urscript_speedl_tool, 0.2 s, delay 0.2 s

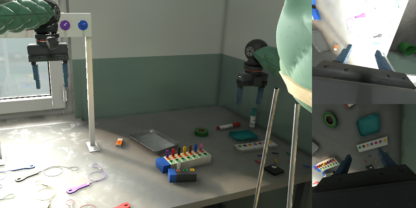R 389 387 1191, -2 100 1, 97 1 26, 78. L -311 257 916, 3 100 -1, -97 3 -25, 70. Camera 1336, 1 32 95, 100 -3 0

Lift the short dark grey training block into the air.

speedl(in_tool([-0.095, -0.155, 0.063, 0.25, 0.16, -0.64]), a=5) # right
rq_move(112) # right
speedl(in_tool([0.064, -0.132, 0.068, 0.30, 0.24, -0.62]), a=5) # left
rq_move(186) # left
